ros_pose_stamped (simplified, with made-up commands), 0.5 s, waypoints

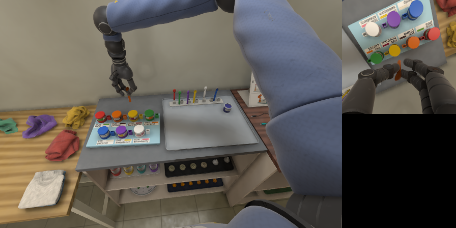R 825 38 214, 7 2 -100, 62 78 6, 2, tips 0 -10 174, 15 21 178, -15 10 174. Base. Head -15 46. Camera 136 -25 720, 67 -18 -72, -26 -97 0
pose: {position: {x: 0.8249, y: 0.0382, z: 0.2144}, orientation: {x: 0.329, y: 0.944, z: 0.023, w: 0.030}}
gripper: {position: 0.0025}
thumb: {thumb_x: 0.0000, thumb_y: -0.0096, thumb_z: 0.1745}
index: {index_x: 0.0152, index_y: 0.0205, index_z: 0.1778}
middle: {middle_x: -0.0152, middle_y: 0.0102, middle_z: 0.1744}
base: {forward: 0.0000, left: 0.0000, turn_left: 0.000}
head: {pan: -0.265, tilt: 0.803}

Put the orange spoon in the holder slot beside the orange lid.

pose: {position: {x: 0.8224, y: 0.0905, z: 0.1642}, orientation: {x: 0.485, y: 0.874, z: 0.014, w: 0.036}}
gripper: {position: 0.0000}
thumb: {thumb_x: 0.0000, thumb_y: -0.0071, thumb_z: 0.1735}
index: {index_x: 0.0152, index_y: 0.0206, index_z: 0.1778}
middle: {middle_x: -0.0152, middle_y: 0.0070, middle_z: 0.1730}
base: {forward: 0.0000, left: -0.0001, turn_left: 0.000}
